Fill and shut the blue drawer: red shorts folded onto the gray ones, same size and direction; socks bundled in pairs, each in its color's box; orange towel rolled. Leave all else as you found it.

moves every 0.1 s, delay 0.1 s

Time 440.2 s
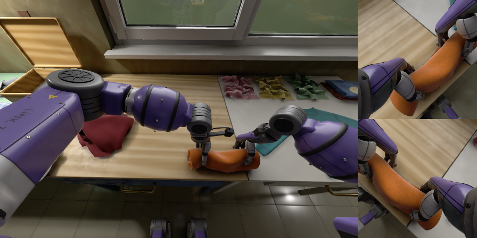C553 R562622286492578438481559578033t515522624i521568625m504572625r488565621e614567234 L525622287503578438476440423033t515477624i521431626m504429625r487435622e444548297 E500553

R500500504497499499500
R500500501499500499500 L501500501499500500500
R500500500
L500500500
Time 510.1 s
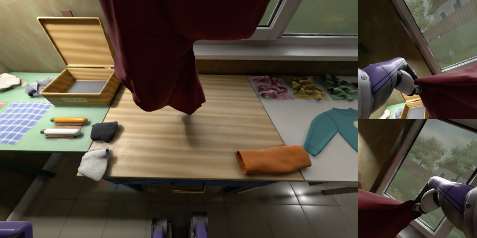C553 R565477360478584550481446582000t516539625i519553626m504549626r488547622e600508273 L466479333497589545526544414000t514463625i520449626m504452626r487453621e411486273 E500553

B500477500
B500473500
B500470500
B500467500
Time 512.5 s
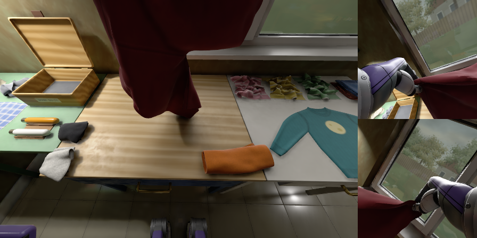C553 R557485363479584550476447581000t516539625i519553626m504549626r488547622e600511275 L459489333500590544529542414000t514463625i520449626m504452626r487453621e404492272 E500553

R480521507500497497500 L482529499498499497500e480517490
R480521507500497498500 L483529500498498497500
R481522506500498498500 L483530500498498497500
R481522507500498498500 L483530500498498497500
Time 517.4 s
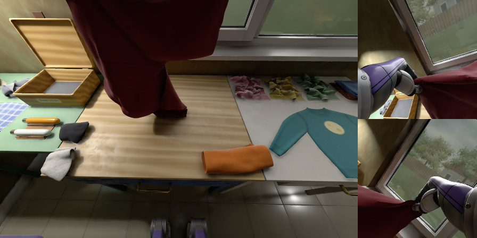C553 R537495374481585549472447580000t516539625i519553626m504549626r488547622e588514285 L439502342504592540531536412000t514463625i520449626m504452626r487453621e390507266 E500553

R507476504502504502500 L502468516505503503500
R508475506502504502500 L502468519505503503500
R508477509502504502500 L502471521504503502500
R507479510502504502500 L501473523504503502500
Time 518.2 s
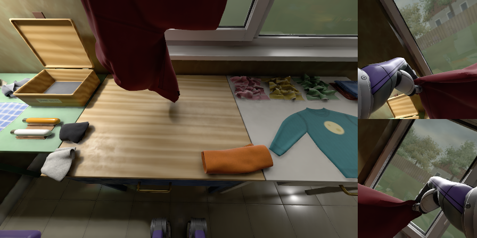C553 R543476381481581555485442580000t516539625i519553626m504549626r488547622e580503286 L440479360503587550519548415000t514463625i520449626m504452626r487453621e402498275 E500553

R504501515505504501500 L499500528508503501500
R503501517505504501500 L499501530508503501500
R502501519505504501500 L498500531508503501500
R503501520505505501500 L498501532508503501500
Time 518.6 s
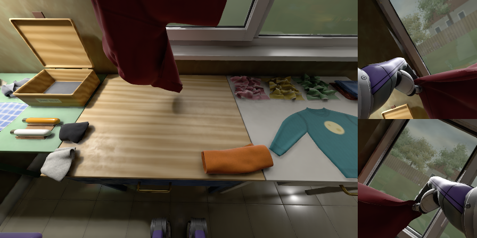C553 R545476387484577561490437577000t516539625i519553626m504549626r488547622e578504288 L440478373503581558515557419000t514462625i520449626m504452626r487453621e405500278 E500553

R502502521505505501500 L499500534508503501500
R502503521505504501500 L498501533508502501500e512504510
R501503518504503501500 L498500527507502501500e510502507
R501502513503502501500 L499500520505502500500
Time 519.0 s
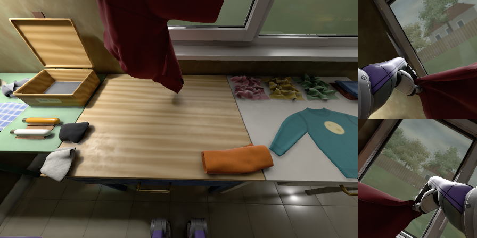C553 R546477396486573567496432573000t516539625i519553626m504549626r488547622e572504290 L439478388504575566510566425000t514462625i520449626m504452626r487453621e411502283 E500553

R500500506502501500500 L499500510503501500500
R500500502
hold
hold
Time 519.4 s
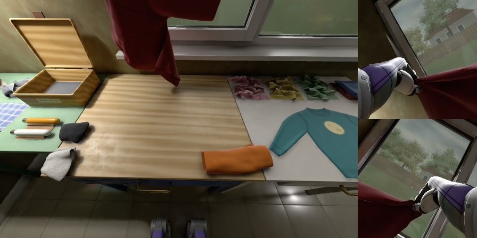C553 R546477400487571570498430571000t516539625i519553626m504549626r488547622e569504291 L439478393505572570509569428000t514462625i520449626m504452626r487453621e413503285 E500553

hold
hold
L500499500
hold
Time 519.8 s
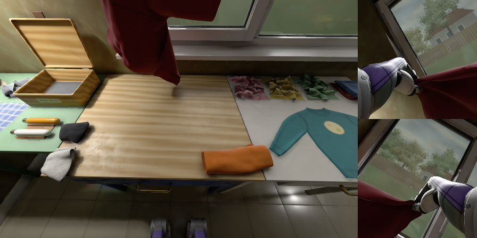C553 R546477400487571570498430571000t516539625i519553626m504549626r488547622e569504291 L439478393505571570509569428000t514462625i520449626m504452626r487453621e413503285 E500553

hold
hold
hold
hold
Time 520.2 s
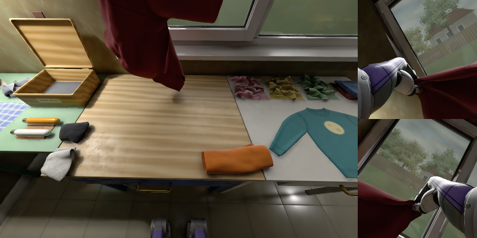C553 R546477400487571570498430571000t516539625i519553626m504549626r488547622e570504291 L439478393505572570509569428000t514462625i520449626m504452626r487453621e413503285 E500553

hold
hold
hold
hold
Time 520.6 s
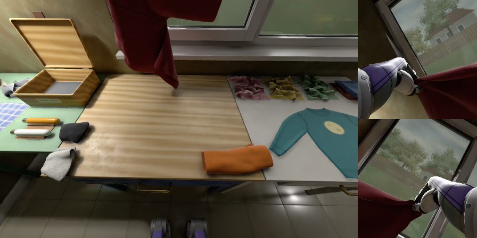C553 R546477400487571570498430571000t516539625i519553626m504549626r488547622e570504291 L439478393505571570509569428000t514462625i520449626m504452626r487453621e413503285 E500553

hold
hold
hold
hold
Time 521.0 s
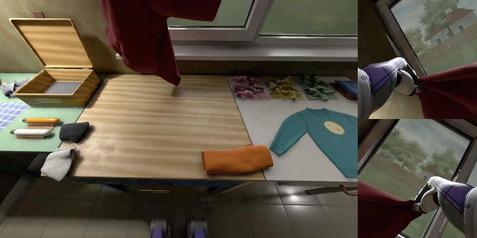C553 R546477400487571570498430571000t516539625i519553626m504549626r488547622e570504291 L439478393505571570509569428000t514462625i520449626m504452626r487453621e413503285 E500553

hold
hold
hold
hold
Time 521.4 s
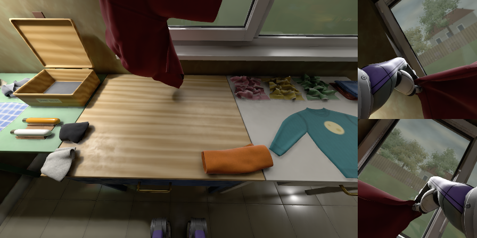C553 R546477400487571570498430571000t516539625i519553626m504549626r488547622e570504291 L439478393505571570509569428000t514462625i520449626m504452626r487453621e413503285 E500553

hold
hold
hold
hold
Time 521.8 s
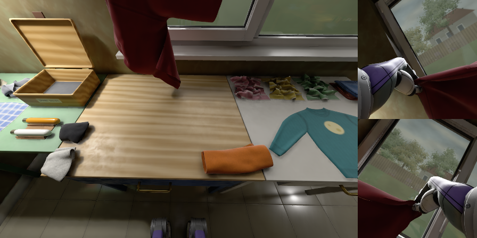C553 R546477400487571570498430571000t516539625i519553626m504549626r488547622e570504291 L439478393505572570509569428000t514462625i520449626m504452626r487453621e413503285 E500553

hold
hold
hold
hold
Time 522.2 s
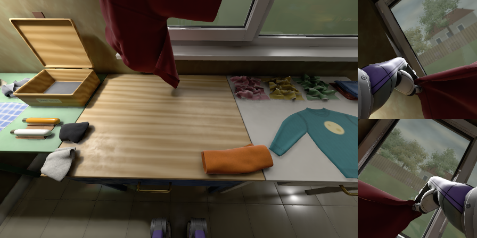C553 R546477400487571570498430571000t516539625i519553626m504549626r488547622e570504291 L439478393505571570509569428000t514462625i520449626m504452626r487453621e413503285 E500553

hold
hold
hold
hold
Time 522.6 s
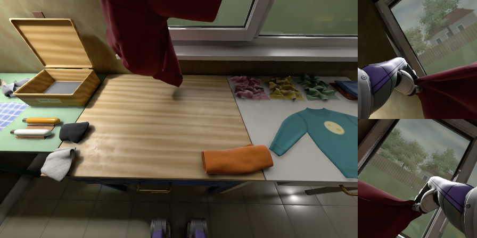C553 R546477400487571570498430571000t516539625i519553626m504549626r488547622e570504291 L439478393505571570509569428000t514462625i520449626m504452626r487453621e413503285 E500553

hold
hold
hold
hold
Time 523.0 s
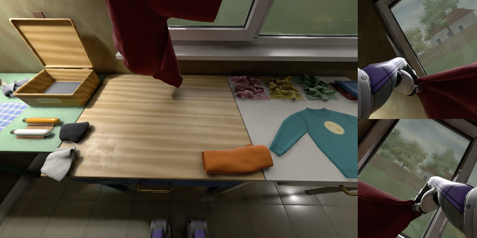C553 R546477400487571570498430571000t516539625i519553626m504549626r488547622e570504291 L439478393505572570509569428000t514462625i520449626m504452626r487453621e413503285 E500553

hold
hold
hold
hold
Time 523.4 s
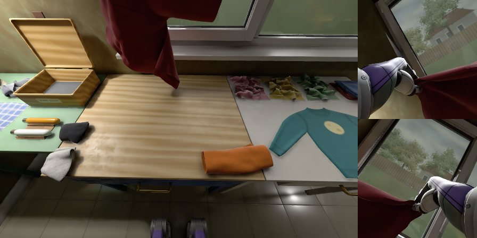C553 R546477400487571570498430571000t516539625i519553626m504549626r488547622e570504291 L439478393505571570509569428000t514462625i520449626m504452626r487453621e413503285 E500553

hold
hold
hold
hold
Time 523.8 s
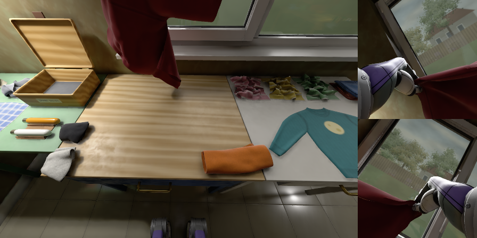C553 R546477400487571570498430571000t516539625i519553626m504549626r488547622e570504291 L439478393505571570509569428000t514462625i520449626m504452626r487453621e413503285 E500553

hold
hold
hold
hold
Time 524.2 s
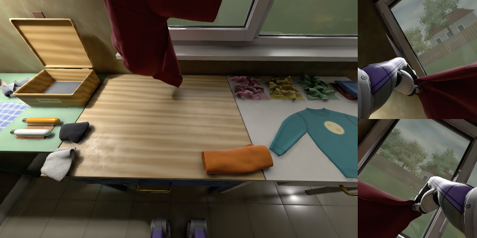C553 R546477400487571570498430571000t516539625i519553626m504549626r488547622e570504291 L439478393505572570509569428000t514462625i520449626m504452626r487453621e413503285 E500553

hold
hold
hold
hold
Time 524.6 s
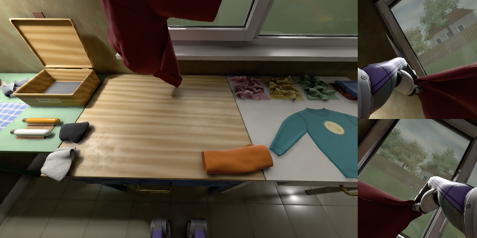C553 R546477400487571570498430571000t516539625i519553626m504549626r488547622e570504291 L439478393505571570509569428000t514462625i520449626m504452626r487453621e413503285 E500553

hold
hold
hold
hold
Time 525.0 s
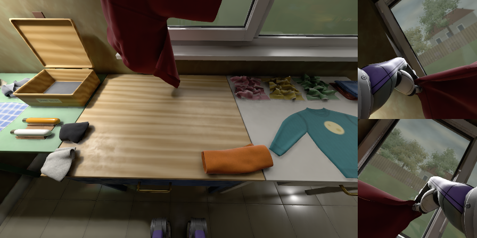C553 R546477400487571570498430571000t516539625i519553626m504549626r488547622e570504291 L439478393505571570509569428000t514462625i520449626m504452626r487453621e413503285 E500553

hold
hold
hold
hold
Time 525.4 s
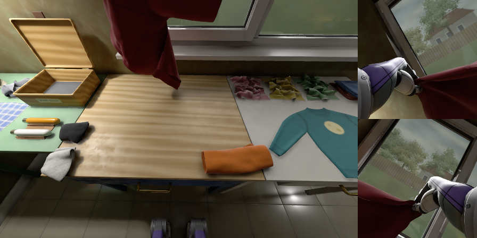C553 R546477400487571570498430571000t516539625i519553626m504549626r488547622e570504291 L439478393505572570509569428000t514462625i520449626m504452626r487453621e413503285 E500553

hold
hold
hold
hold
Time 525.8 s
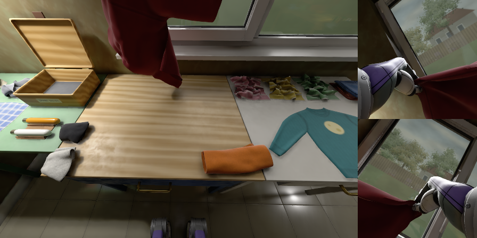C553 R546477400487571570498430571000t516539625i519553626m504549626r488547622e570504291 L439478393505572570509569428000t514462625i520449626m504452626r487453621e413503285 E500553

hold
hold
hold
hold
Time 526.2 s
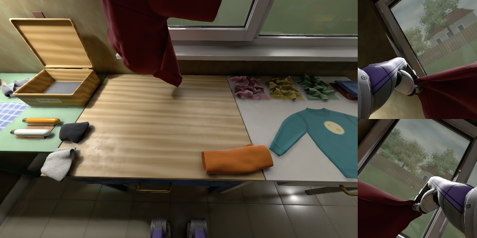C553 R546477400487571570498430571000t516539625i519553626m504549626r488547622e570504291 L439478393505571570509569428000t514462625i520449626m504452626r487453621e413503285 E500553

hold
hold
hold
hold
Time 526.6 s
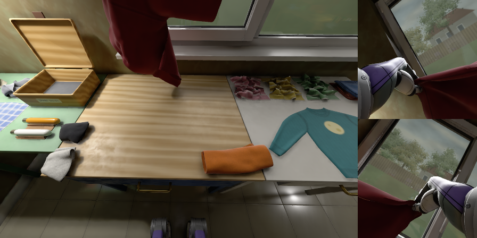C553 R546477400487571570498430571000t516539625i519553626m504549626r488547622e570504291 L439478393505571570509569428000t514462625i520449626m504452626r487453621e413503285 E500553

hold
hold
hold
hold
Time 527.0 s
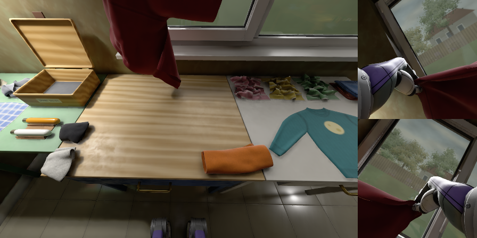C553 R546477400487571570498430571000t516539625i519553626m504549626r488547622e570504291 L439478393505571570509569428000t514462625i520449626m504452626r487453621e413503285 E500553

R497505498500501500500 L496507499
R492512497 L492515499499501499500
R488519496500501499500 L487521500
R486522495499501499500e512513499 L484525500499501499500
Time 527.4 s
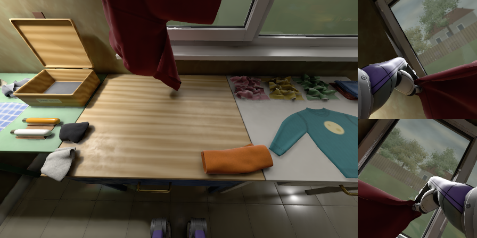C553 R545480400488571570498430571000t516539625i519553626m504549626r488547622e571506291 L438482393506572569509569428000t514462625i520449626m504452626r487453621e411505285 E500553

R486524494499501499500 L484528499498502499500
R486524493499501499500 L484527498498502498500
R485524493499501499500 L484527499499502498500
R485523493498502499500 L485528499499502499500
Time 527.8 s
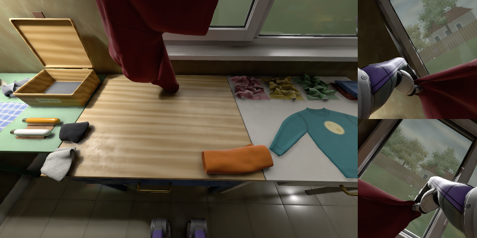C553 R538490397491571569499430572000t516539625i519553626m504549626r488547622e576513291 L431493393508573567508567426000t514462625i520449626m504452626r487453621e404512282 E500553

R485523493498502498500 L484528499498502499500e486511491
R485523493498501498500 L484527498498502499500
R485523492497501499500 L485527497498502499500
R484523492497501499500 L485528498498502498500
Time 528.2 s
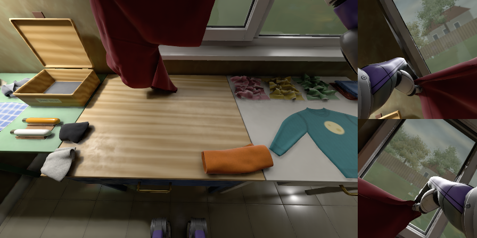C553 R532500394494573568499432573000t516539625i519553626m504549626r488547622e577518292 L424505393511575566507565425000t514462625i520449626m504452626r487453621e398518279 E500553

R484523492498501499500 L484527498499502498500
R484524492498502498500 L484528497499502499500
R484523491497502498500e498506501 L485527496498502499500
R484522491 L484527497498502499500
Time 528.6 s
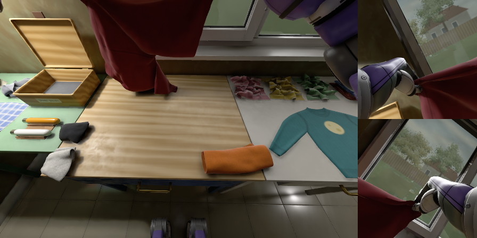C553 R525511391497576565499435576000t516539625i519553626m504549626r488547622e576523293 L418518392515576564506564423000t514462625i520448626m504452626r487453621e393524275 E500553

R485523491498501499500 L484528497499502499500
R485523491497502499500 L485527497499501498500
R487519493 L487522497498501499500
R491513495499501499500 L491515497
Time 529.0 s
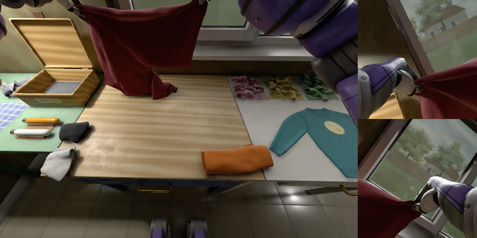C553 R518521387499578563500437578000t516539625i519553626m504549626r488547622e575527294 L411530390518577562506562421000t514462625i520448626m504452626r487453621e390529271 E500553

R496506497 L496508498500501500500e497498497
Le499498500
hold
hold
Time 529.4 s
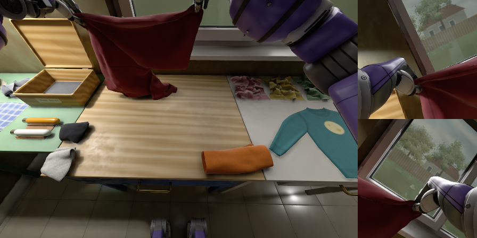C553 R516524385501578562500438578000t516539625i519553626m504549626r488547622e574528294 L408534390518577561505561421000t514462625i520448626m504452626r487453621e389530270 E500553

hold
hold
hold
hold
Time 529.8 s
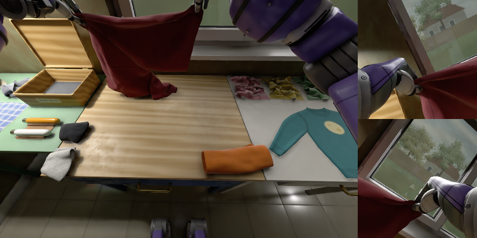C553 R516525385501578562500438578000t516539625i519553626m504549626r488547622e574528294 L409535390518577561505561421000t514462625i520448626m504452626r487453621e389530270 E500553

hold
hold
hold
hold
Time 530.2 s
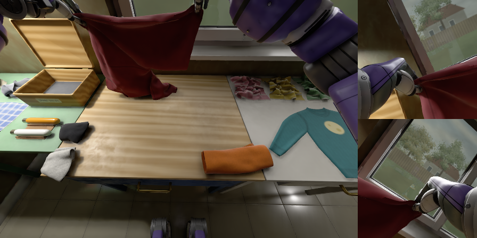C553 R516525385501578562500438578000t516539625i519553626m504549626r488547622e574528294 L409534390518577561505561421000t514462625i520448626m504452626r487453621e389530270 E500553

hold
hold
hold
hold
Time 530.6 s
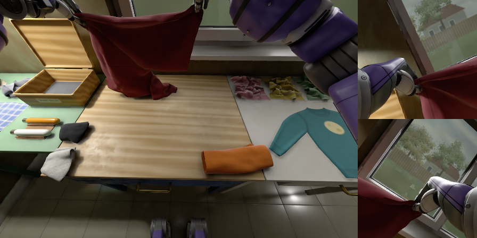C553 R516525385501578562500438578000t516539625i519553626m504549626r488547622e574528294 L409534390518577561505561421000t514462625i520448626m504452626r487453621e389530270 E500553

R499503494499500499500 L500506493499500499500
R498506487498500499500 L499513487
R498509482498500499500 L498518481498500499500
R497511479498500499500e508502497 L498521477497501498500
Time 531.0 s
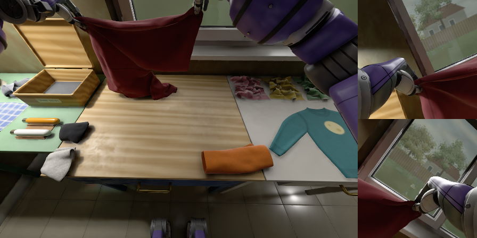C553 R516526383501579561500439579000t516539625i519553626m504549626r488547622e574529294 L409537387519578560505560420000t514462625i520448626m504452626r487453621e387531267 E500553

R497513478497500498500 L498523476497501498500
R498513478497500498500 L498524476497501499500
R498514479497500498500 L498523477497501499500
R498515479497501498500 L498523478497501498500
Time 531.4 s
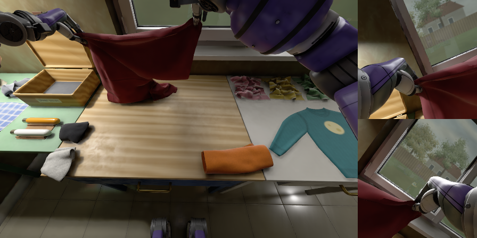C553 R514531373503581558498442581000t516539625i519553626m504549626r488547622e578531292 L408547377521580557506557418000t514462625i520448626m504452626r487453621e381534258 E500553

R498516478497501498500 L499523478497501498500
R498515478497500499500 L499522478497501498500
R498516479497500499500e506503497 L499521479497501498500
R499517479497500498500 L499521479497501499500
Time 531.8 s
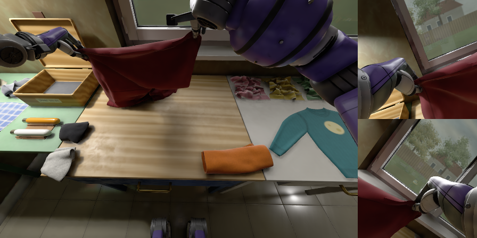C553 R513538364505583555498445583000t516539625i519553626m504549626r488547622e580534291 L407557367523581553506553416000t514462625i520448626m504452626r487453621e377535249 E500553

R499517479497500498500 L499521479497501499500
R499518480496500498500 L499522480497501498500
R499518480497500498500 L499521481497501498500
R499518480497501498500 L500520481497501499500
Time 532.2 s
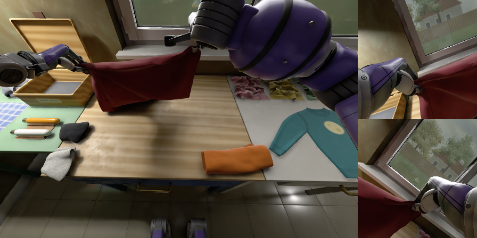C553 R513546354507586551496449586000t516539625i519553626m504549626r488547622e582536290 L406567358526583550506550414000t514462625i520448626m504452626r487453621e375535242 E500553

R500518480497501498500 L500519481497501499500
R500519480497500499500 L499520481497501499500
R501520480e506507496 L499520482
R501520480499501501500 L500518483
